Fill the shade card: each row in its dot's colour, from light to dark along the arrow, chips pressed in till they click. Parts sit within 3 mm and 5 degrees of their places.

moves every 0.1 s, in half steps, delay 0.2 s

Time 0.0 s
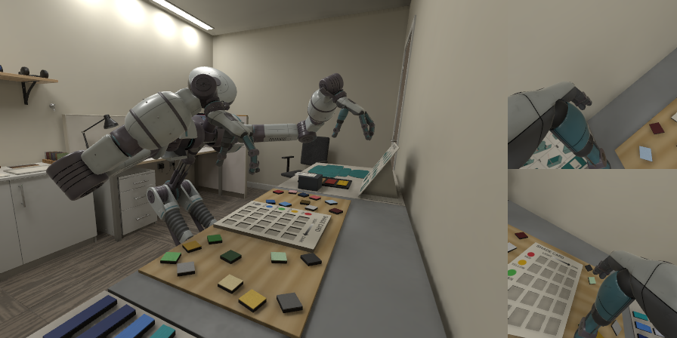C512 R487535437500600500580500440119t521486652i530630654m506630655e374544424 L608514518500600500420500560119t522514652i530370654m506370654e585516635

hold
B499499500
B497495500
B493490501
B490485502
B486480502
B483476502
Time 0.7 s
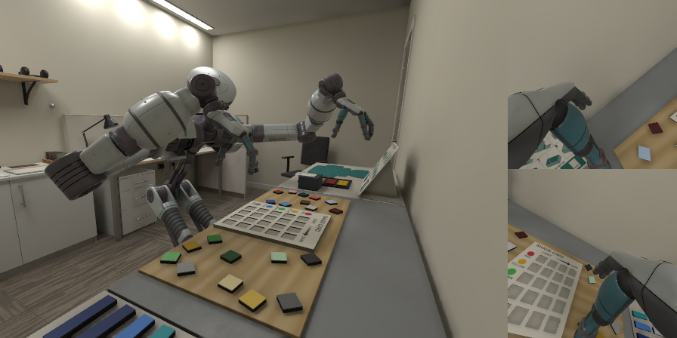C512 R485536436500600500580500440119t521486652i530630654m506630655e370544422 L605515518500600500420500560119t522514652i530370654m506370654e581516634

B481472502
B479468503
B477465503
B475464504
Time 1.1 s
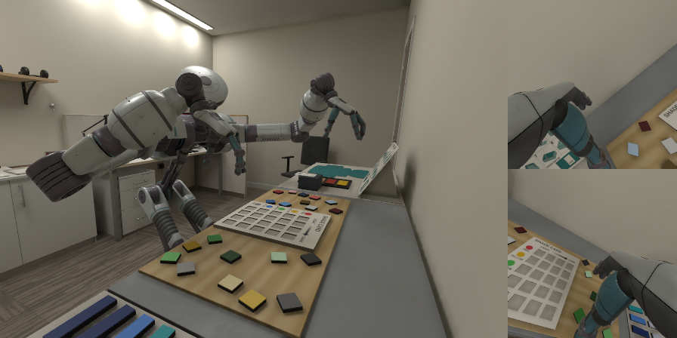C512 R475535433500600500580500440119t521486652i530630654m506630655e362544419 L595514515500600500420500560119t522514652i530370654m506370654e572516632

B474463503
B474462504
B474461504
B474461504
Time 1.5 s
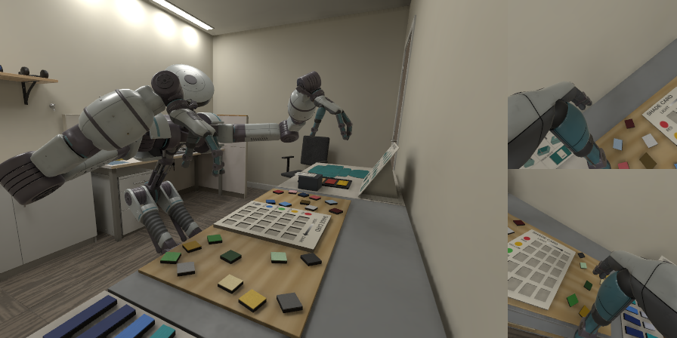C512 R457535427500600500581500441119t521486652i530630654m506630655e342544411 L576514511500600500419500559119t522514652i530370654m506370654e549516626

B475463503
B476465503
B478468503
B480471503
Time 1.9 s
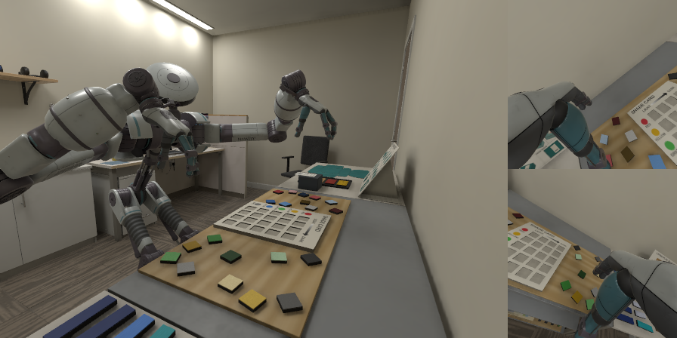C512 R442536422500600500582500442119t521486652i530630654m506630655e330544405 L561514506500600500419500558119t522514652i530370654m506370654e535516622

B483475502
B485479502
B488483501
B492488501
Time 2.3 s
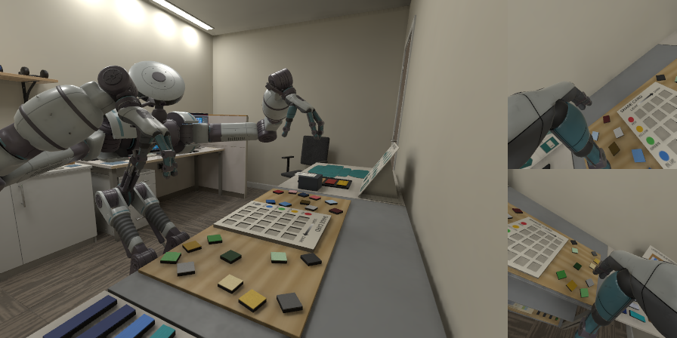C512 R429535417501600500582499443119t521486652i530630654m506630655e317544400 L547514503500600500418500558119t522514652i530370654m506370654e521516618

B496493501
hold
hold
hold
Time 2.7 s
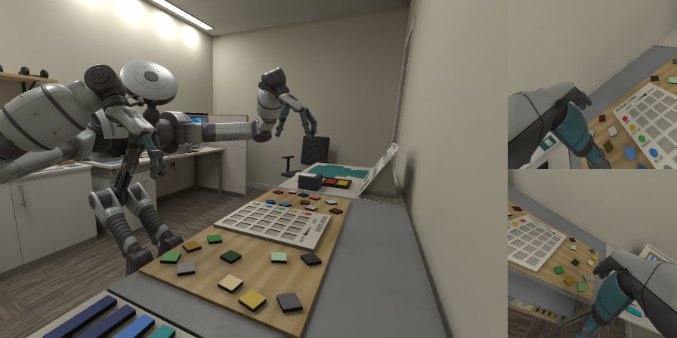C512 R424535415501600500582499443119t521486652i530630654m506630655e311544397 L541514501500600500418500557119t522514652i530370654m506370654e514516617

hold
hold
hold
hold
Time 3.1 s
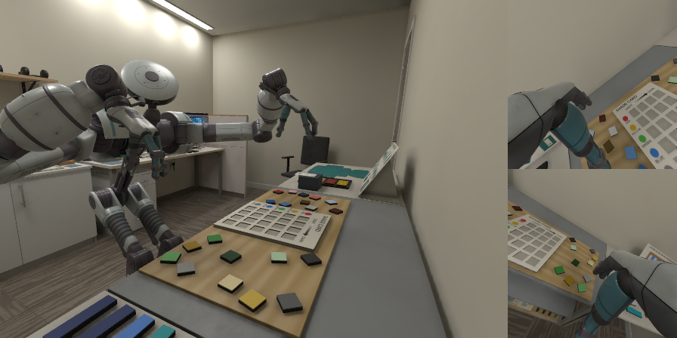C512 R424535415500600500582500443119t521486652i530630654m506630655e312544397 L542514501500600500418500557119t522514652i530370654m506370654e515516617

hold
hold
Li498500500m500515500
Li495500500m500548488
Li493500499m502568459
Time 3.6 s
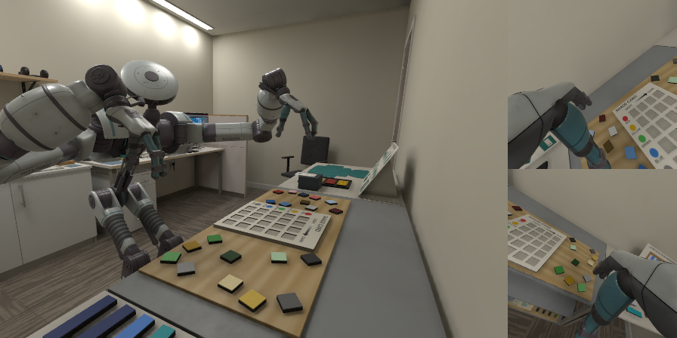C512 R424535415500600500582500443119t521486652i530630654m506630655e312544397 L541514501500600500418500557119t522514652i529370654m506374655e515516617

Li494500499m503553443
Lm503524455
hold
Lm500501494
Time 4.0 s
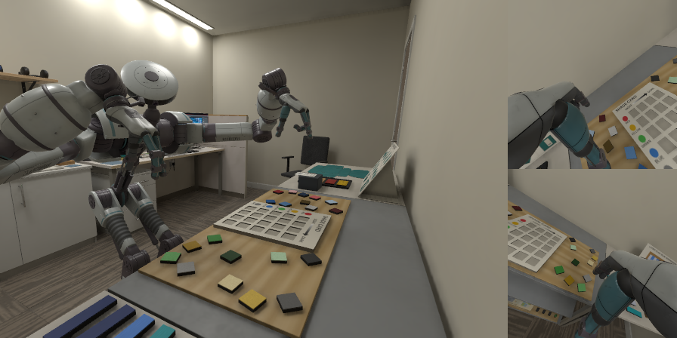C512 R424535415500600500582500443119t521486652i530630654m506630655e312544397 L541514501500600500418500557086t522514652i522371653m509445599e514516617

hold
hold
Ri498500500m500485500
Ri495500500m500452488
Ri493500499m502432459
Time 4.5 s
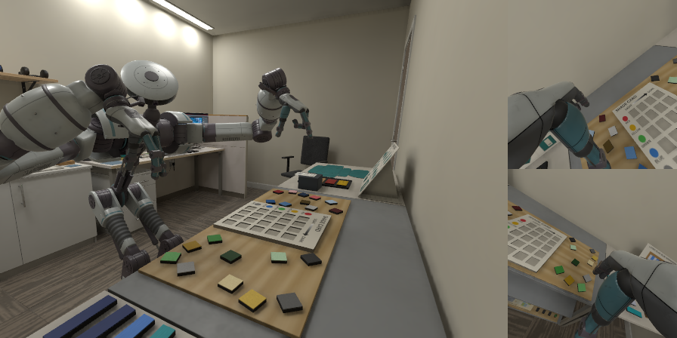C512 R424535415500600500582500443119t521486652i529630654m506626655e312544397 L541514501500600500418500557085t522514652i522371653m509446593e514516617

Ri494500499m503447443
Rm503476455
hold
Rm500499494
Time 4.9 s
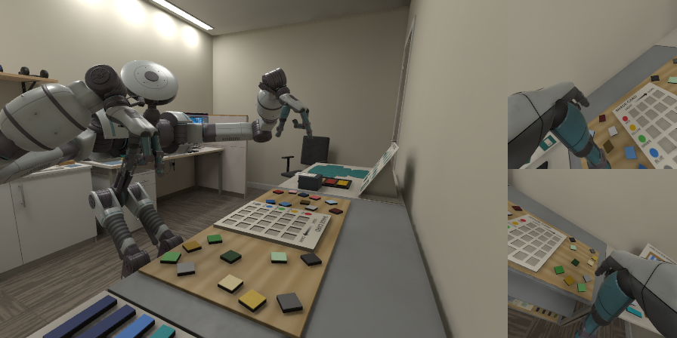C512 R424535415500600500582499443086t521486652i522629653m508555599e312544397 L541514501500600500418500557085t522514652i522371653m509446593e514516617

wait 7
L500502500
L496510500500496500500
L489526498502490501500
L483544496502484504500e500502504
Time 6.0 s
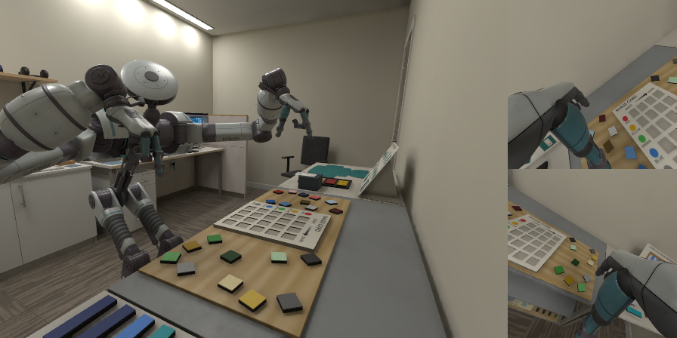C512 R424535415500600500582500443085t521486652i522629653m508554593e312544397 L541514501500600500418500557085t522514652i522371653m509446593e514516617

L478564498504478505500e500504504
L471578501505472503500e500506504
L465592504503466502500e500510504
L462596507502464501500e499510509
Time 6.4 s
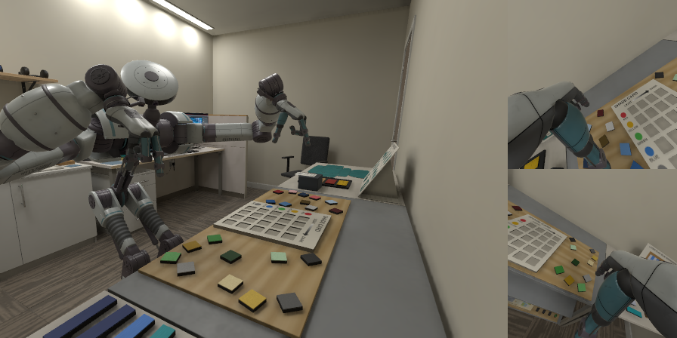C512 R424535415500600500582500443085t521486652i522629653m508554593e312544397 L537525501497600502411497546085t522514652i522371653m509446593e514518617

L459600512502464501500e499510509
L460596518501464498500e500514504
L460590522499466497500e499512509
L463582521499472497500e499510509
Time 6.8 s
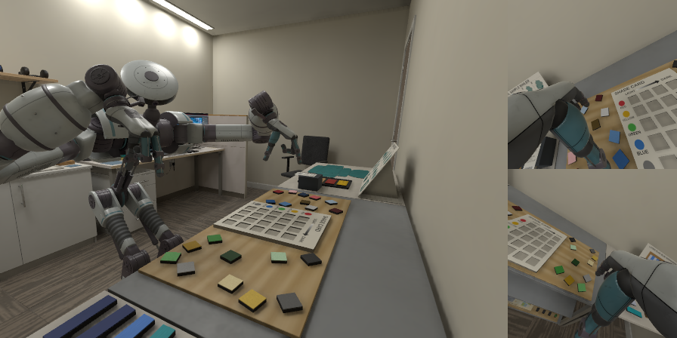C512 R424535415500600500582500443085t521486652i522629653m508554593e311544397 L529545503496600502402496521085t522514652i522371653m509446593e514521619

L468568520499476497500e500508504
L475552517499480497500e500508500
L483534513499486497500e500504500
L491518506
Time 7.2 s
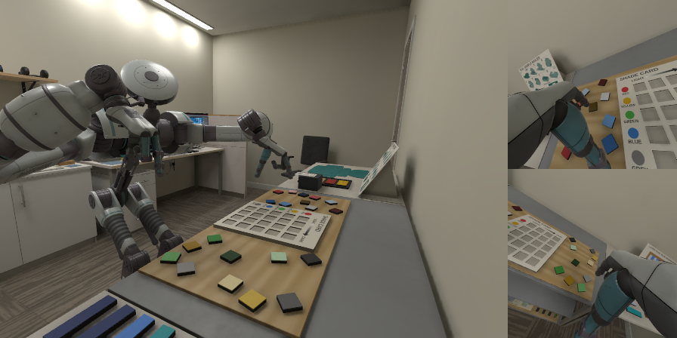C512 R424535415500600500582500443085t521486652i522629653m508554593e312544397 L522562507499600500400499501085t522514652i522371653m509446593e514523621

hold
hold
hold
hold
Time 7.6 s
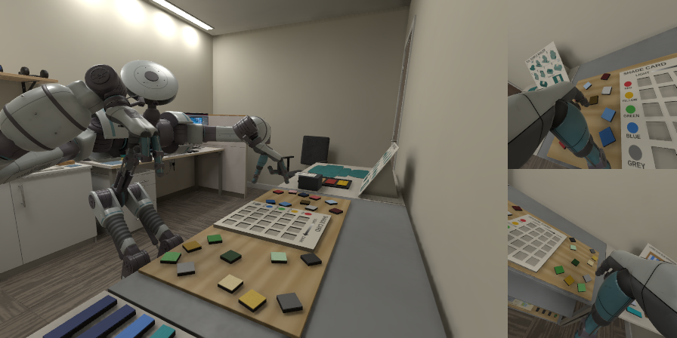C512 R424535415500600500582499443085t521486652i522629653m508554593e312544397 L521565508500600500400500496085t522514652i522371653m509446593e514523621

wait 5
R501500498
R508504495502502501500
R516510489503508499500e513500499
R529516481506512499500e518496497
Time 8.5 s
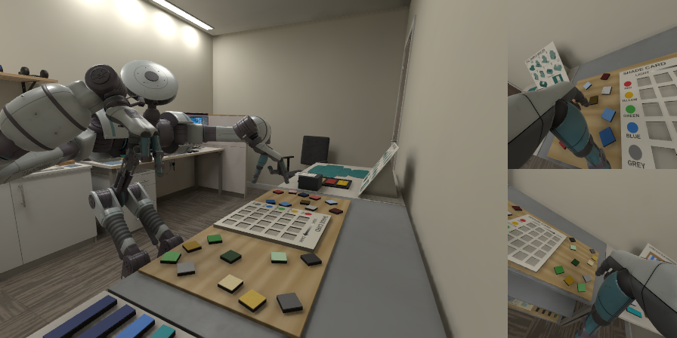C512 R424536415500600500582500443085t521486652i522629653m508554593e312545397 L521565508500600500400500496085t522514652i522371653m509446593e514523621

R542524472507518500500e525494494
R551532464507522500500e530492493
R557538458506526502500e536490492 L500500500
R563544453506530502500e545490493
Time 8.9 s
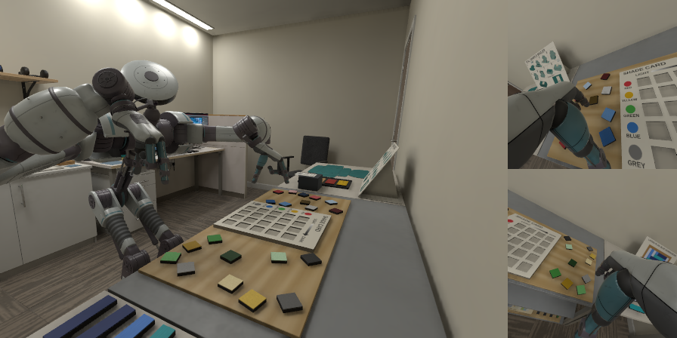C512 R433540410500600505574503433085t521486652i522629653m508554593e317544396 L521565508500600500400500496085t522514652i522371653m509446593e514523621

R565550449504532500500e546490494
R563554445500534500500e542484494
R560554443496534502500e540478492
R555552443494532501500e539478494
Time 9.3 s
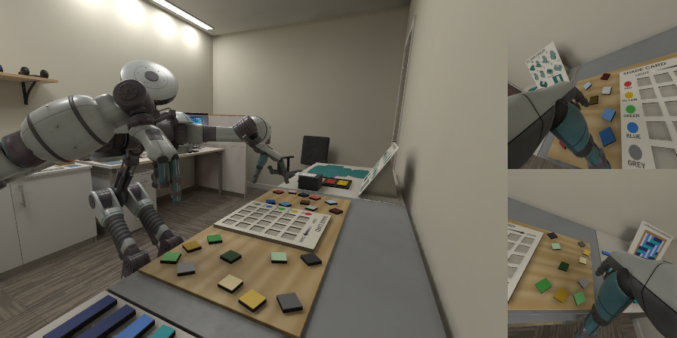C512 R446550399500600509558508419085t521486652i522629653m508554593e327541394 L521565508500600500400500496085t522514652i522371653m509446593e514523621

R549548446493530500500e538480496
R539542449490528501500e535482496
R530534453490524501500e530482498
R523528460490520501500e523482498
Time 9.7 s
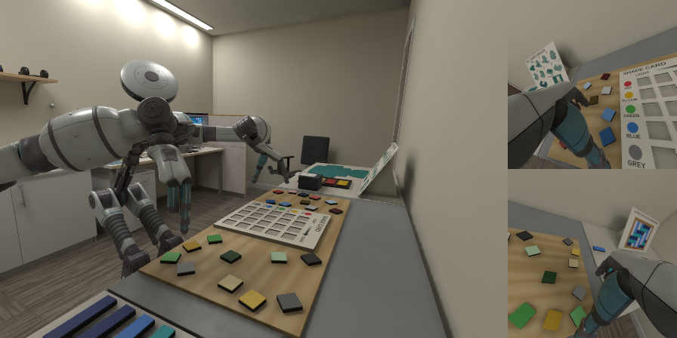C512 R456560388500600506538505408085t521486652i522629653m508554593e336537393 L521565508500600500400500496085t522514652i522371653m509446593e514523621

R515520469491514499500e513486499
R509512482494508498500e507496500
Re504498500
hold
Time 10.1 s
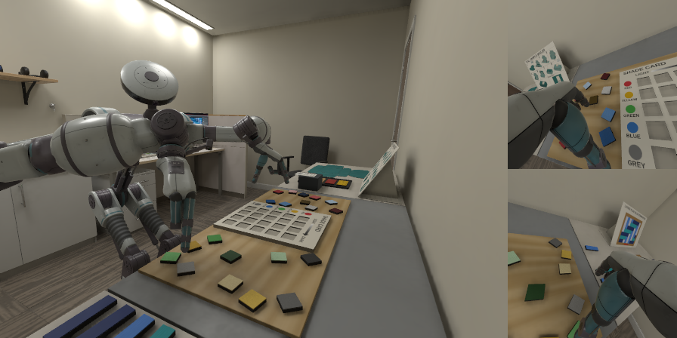C512 R460565381500600501528501404085t521486652i522629653m508554593e339534393 L521565508500600500400500496085t522514652i522371653m509446593e514523621

hold
R500502500t500501500i500493502 L500502500t500499500i500507502
R500504500t500504501i500488502 L500504500t500496501i500512502
R500506500t500507501i500487501 L500506500t500493501i500513501
R500506500t500509501i500489500 L500506500t500491501i500511500
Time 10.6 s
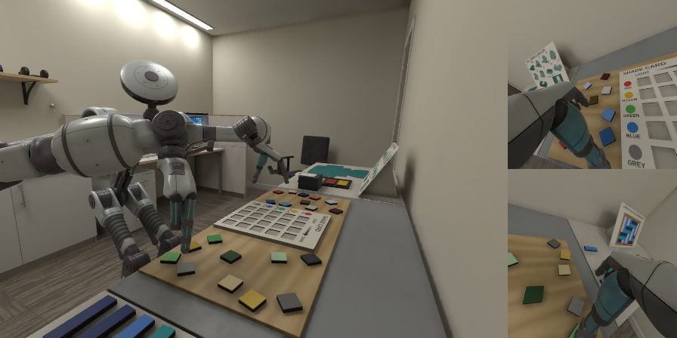C512 R460565381500600500528500404082t522487652i522625654m508554593e339534393 L521565508500600500400500496082t522513652i522375654m509446593e514523621

R500508500t500510500i500490500 L500508500t500490500i500510500
R500510500t500510500i500490500 L500510500t500490500i500510500
R500510500t500511500i500489494 L500510500t500489500i500511494
R500510500t500511500i501490488 L500510500t499489500i501510488
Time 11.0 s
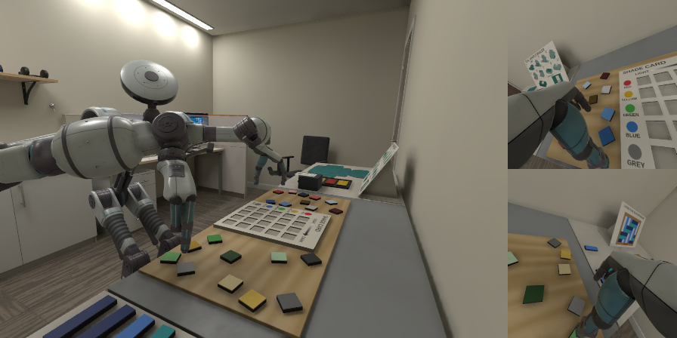C512 R460567381500600500528500404062t522499653i522609654m508554593e339535393 L521567508500600500400500496062t522501653i522391654m509446593e514524621

R500510500t500510498i502491484 L500510500t500490498i502509484
R500512500t501510491i502494489 L500512500t501490491i502506489
R500514500t502511484i501497493 L500512500t502489484i501503493
R500514500t502509483i501497497 L500514500t502491483i501503497
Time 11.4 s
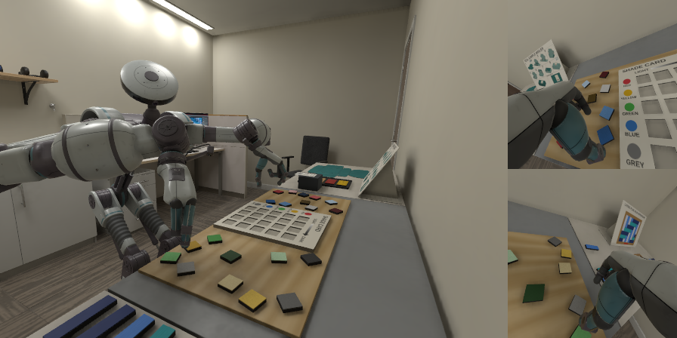C512 R460569381500600500528500404041t522513652i524594639m508554593e339536393 L521569508500600500400500496041t522487652i524406639m509446593e514525621

R500514500t500504491 L500514500t501496491
R500514500t500503496 L500514500t500496496
R500514500t499501502i500498500m500500499 L500514500t499499502i500502500m500500499
R500514500t500499499i499500500m500500499 L500514500t500501499i499500500m500499500
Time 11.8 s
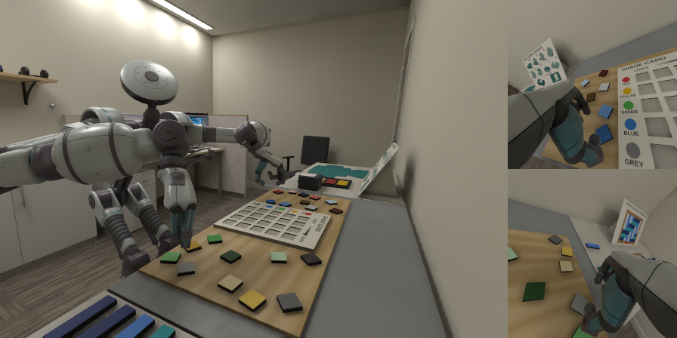C512 R460572381500600500528500404029t524523635i525591635m508554593e338537394 L521572508500600500400500496029t524477635i525409635m509446593e514527621

R500516500t500499500i500501500m500500501 L500516500t500502500i500499500m500500501
R500516500t500502499i500498500m500500499 L500516500t500499499i500502500m500500499e500500500
R500518500t501501499i500501500m500500501 L499518502t500499499i500499500m500501500
R500518500i500499500 L500516500i500501500
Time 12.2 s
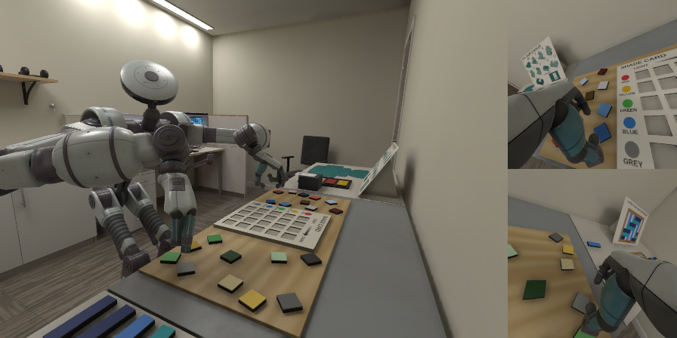C512 R460575381500600500528500404028t524524635i525590635m508554593e338538394 L521575508500600500400500496029t524477635i525410635m509445593e514528621

R499518502t501501499i500501500m500500501 L500516500t501499499i500499500m500500501
R499516502t500501499 L500518500
R500514500i500501500 L499516502
R501510498 L500512500
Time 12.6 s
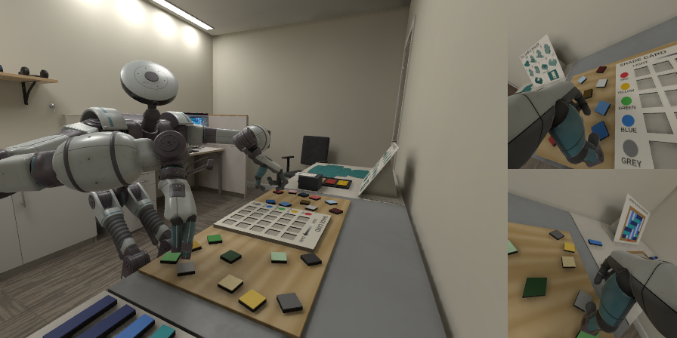C512 R460579381500600500528500404026t525525634i525590635m508554593e338540394 L521578508500600500400500496026t524475634i525410635m509446593e514529621

R500512500 L500512500
R500516500 L500516500
R500512500 L500512500
hold
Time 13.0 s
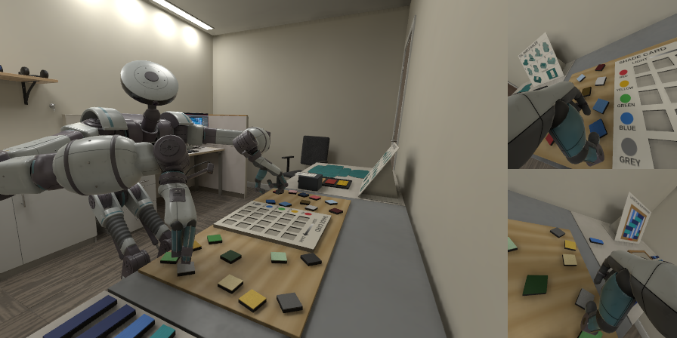C512 R460581381500600500528500404026t524526633i525591635m508554593e337541394 L520581508500600500400500496026t525474633i525410635m509446593e514531621

hold
hold
R500514500 L505506503
R502528501500498500500 L508510505
R502534501 L507516504
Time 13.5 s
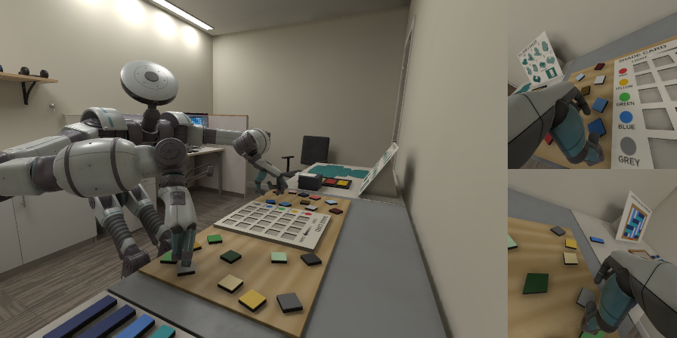C512 R460582381500600500528500404026t524526633i525591635m508554593e337541394 L521582508500600500400500496026t525474633i525410635m509446593e513531622

R500528500 L502520501
R500522500 L500526500e499506502
R500514500 L500528500e499504502
R500506500 L500522500
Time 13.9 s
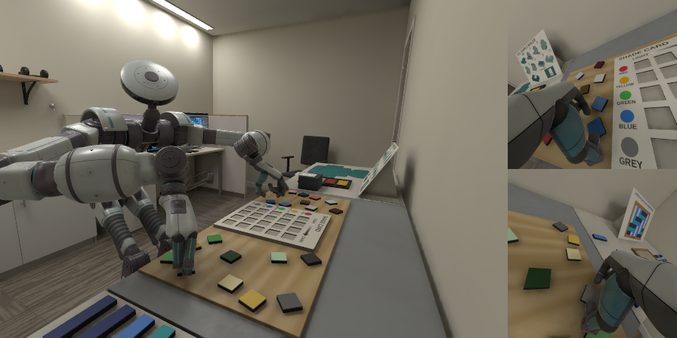C512 R460589381500600500529500404026t524526633i525591635m508554593e337543394 L521586509500600500400500496026t525474633i525410635m509446593e513533622

L499516502
R500500500
L500502500
hold
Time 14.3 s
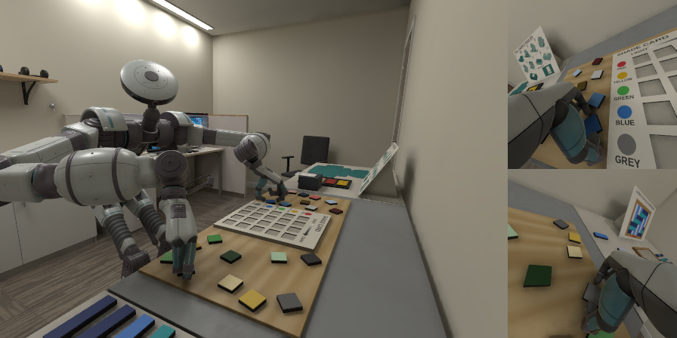C512 R460590381500600500529500404026t524526633i525591635m508554593e337543395 L521590509500600500400500496026t525474633i525410635m509446593e513534622

hold
Lt499496500i500503500
Lt500493500i501507500
Lt500490500i501510500
Li501505500
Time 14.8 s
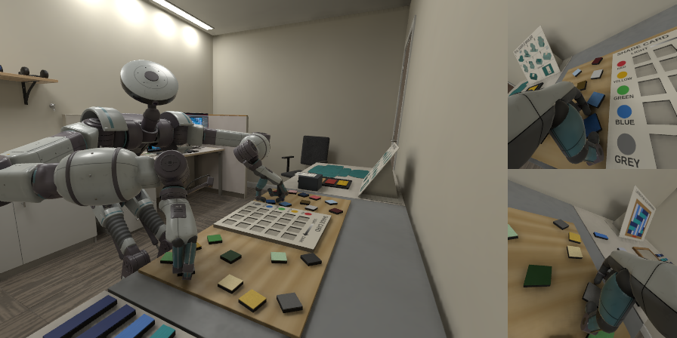C512 R460590381500600500529500404026t524526633i525591635m508554593e337543395 L521590509500600500400500496021t524471634i525413635m509446593e513534623

Lt500502499i500501499m500500499
Lt500500498i500503498m500500497
Lt501498498i501505498m500501496
Lt501496498m500500496
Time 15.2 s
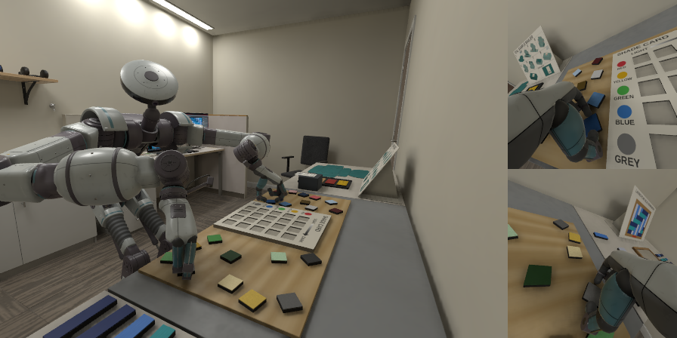C512 R460590381500600500529500404026t524526633i525591635m508554593e337543395 L521590509500600500400500496019t524470634i525415635m509446593e513534623

Lt501494498i501506498m500500496
Lm500500496
L500492500t500495498m500500496
L500478500m500500496
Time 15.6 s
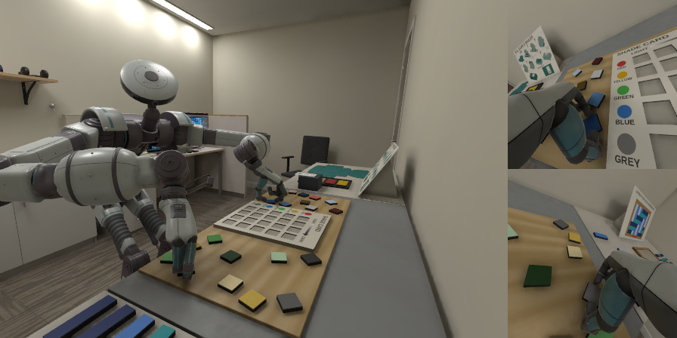C512 R460590381500600500529500404026t524526633i525591635m508554593e337543395 L521590509500600500400500496019t525470633i526416635m509446587e513534623

L496466491500504500500
L490462475500512500500m500500496
L482466453500516500500
L474476433500518500500e509486444
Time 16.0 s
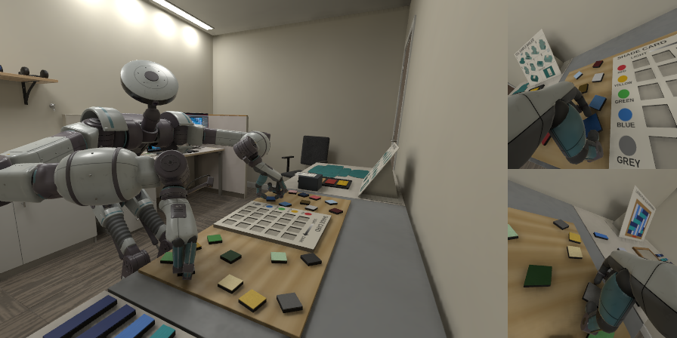C512 R460590381500600500529500404026t524526633i525591635m508554593e337543394 L521584507500600500400500500019t525470634i526416635m509446582e513532621

L467488417500520500500m500499498e510488428
L464494411500522500500e508496424
L463498410500522500500e504502422
L461500409498522499500e501502420
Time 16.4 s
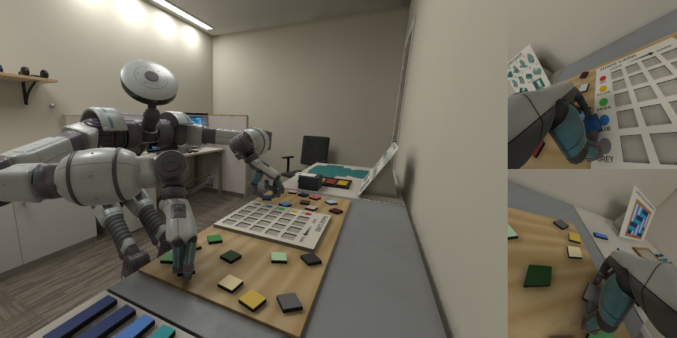C512 R460590381500600500529500404026t524526633i525591635m508554593e337543394 L514581491500600501401500514019t525470634i526416635m509445579e515530607

L461500409498520499500e500502422
L464500408498520499500e497500422
L465500409497522501500e494500427
L465500414497522501500
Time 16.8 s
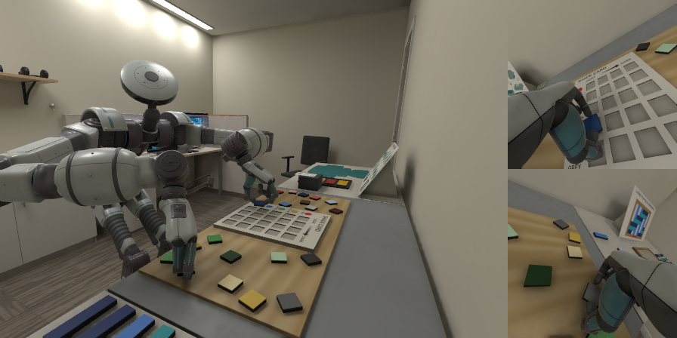C512 R460590381500600500529500404026t524526633i525591635m508554593e337544394 L506581472500600501404500529019t525470634i526416635m509445579e515530590

L467504425498520499500
L475510439498518499500
L484516462500514500500
L494520484e498506492
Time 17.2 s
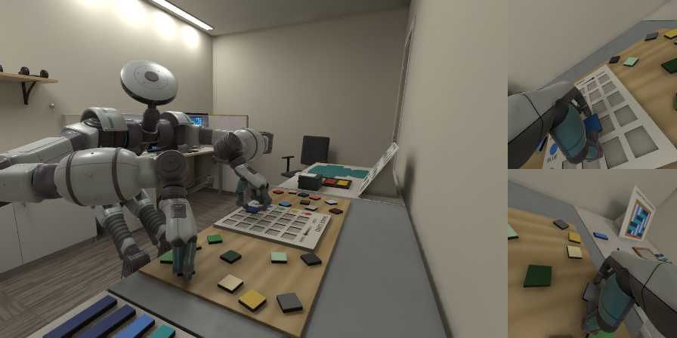C512 R460590381500600500529500404026t524526633i525591635m508554593e337543394 L500581457500600501409500541019t525470634i526416635m509445579e514531579

L499516497497502501500
hold
hold
L500500500
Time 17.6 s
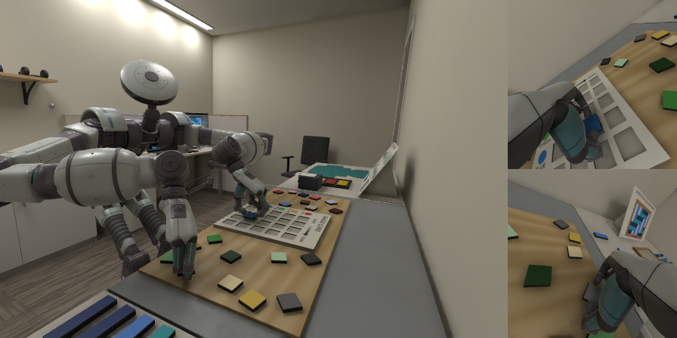C512 R460590381500600500529500404026t524526633i525591635m508554593e337543394 L499585454500600500411500546019t525470634i526416635m509445579e513532576

hold
L502504501
L501510503
L501514503500502500500
L499512502
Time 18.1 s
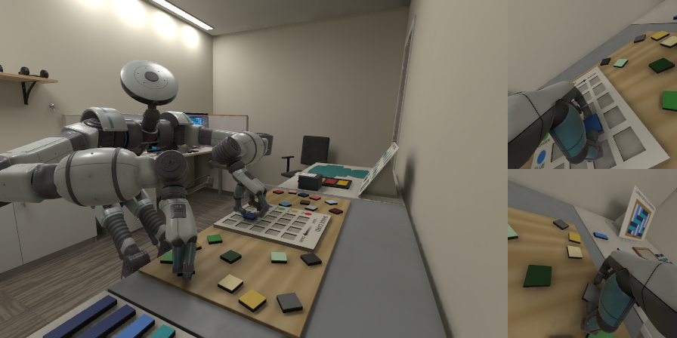C512 R460590381500600500529500404026t524526633i525591635m508554593e337543394 L499585454500600500411500546019t525470634i526416635m509445579e513533576

L500508500
L500510500
L500508500
hold
